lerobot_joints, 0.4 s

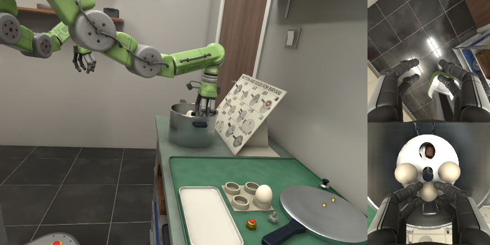R joints 9 36 17 49 135 131 68, 628 -279 105, -3 4 -100, 57 82 2, 20, tips 18 -18 146, 18 18 146, -18 18 146, -18 -18 146. L joints 33 -17 76 60 131 137 -155, 465 436 193, 19 7 -98, 33 -94 0, 40, tips 18 28 147, 18 -28 146, -18 -28 146, -18 28 146. Torso joints 793. Base. Camera -147 -869 409, 70 63 -33, 69 -72 10
{"right_j1.pos": 9.5, "right_j2.pos": 35.8, "right_j3.pos": 16.7, "right_j4.pos": 49.5, "right_j5.pos": 134.6, "right_j6.pos": 130.7, "right_j7.pos": 68.3, "right_grip.pos": 16, "right_thumb_x.pos": 18.4, "right_thumb_y.pos": -18.2, "right_thumb_z.pos": 146.2, "right_index_x.pos": 18.4, "right_index_y.pos": 17.7, "right_index_z.pos": 146.5, "right_middle_x.pos": -18.4, "right_middle_y.pos": 17.6, "right_middle_z.pos": 146.2, "right_ring_x.pos": -18.4, "right_ring_y.pos": -17.6, "right_ring_z.pos": 146.3, "left_j1.pos": 33.5, "left_j2.pos": -16.5, "left_j3.pos": 75.7, "left_j4.pos": 60.0, "left_j5.pos": 131.0, "left_j6.pos": 137.1, "left_j7.pos": -154.7, "left_grip.pos": 32, "left_thumb_x.pos": 18.4, "left_thumb_y.pos": 27.9, "left_thumb_z.pos": 146.6, "left_index_x.pos": 18.4, "left_index_y.pos": -27.9, "left_index_z.pos": 146.5, "left_middle_x.pos": -18.4, "left_middle_y.pos": -27.9, "left_middle_z.pos": 146.5, "left_ring_x.pos": -18.4, "left_ring_y.pos": 27.9, "left_ring_z.pos": 146.5, "t1.pos": 793.0, "forward.pos": 0.0, "left.pos": 0.0, "turn_left.pos": 0.0}

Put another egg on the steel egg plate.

{"right_j1.pos": 9.5, "right_j2.pos": 35.9, "right_j3.pos": 16.7, "right_j4.pos": 49.5, "right_j5.pos": 134.7, "right_j6.pos": 130.6, "right_j7.pos": 68.4, "right_grip.pos": 21, "right_thumb_x.pos": 18.5, "right_thumb_y.pos": -22.4, "right_thumb_z.pos": 146.4, "right_index_x.pos": 18.4, "right_index_y.pos": 20.5, "right_index_z.pos": 146.6, "right_middle_x.pos": -18.4, "right_middle_y.pos": 21.7, "right_middle_z.pos": 146.3, "right_ring_x.pos": -18.4, "right_ring_y.pos": -20.3, "right_ring_z.pos": 146.3, "left_j1.pos": 33.5, "left_j2.pos": -16.5, "left_j3.pos": 75.7, "left_j4.pos": 60.0, "left_j5.pos": 131.0, "left_j6.pos": 137.1, "left_j7.pos": -154.7, "left_grip.pos": 32, "left_thumb_x.pos": 18.4, "left_thumb_y.pos": 28.1, "left_thumb_z.pos": 146.7, "left_index_x.pos": 18.4, "left_index_y.pos": -28.2, "left_index_z.pos": 146.5, "left_middle_x.pos": -18.4, "left_middle_y.pos": -28.2, "left_middle_z.pos": 146.5, "left_ring_x.pos": -18.4, "left_ring_y.pos": 28.2, "left_ring_z.pos": 146.5, "t1.pos": 793.0, "forward.pos": 0.0, "left.pos": 0.0, "turn_left.pos": 0.0}
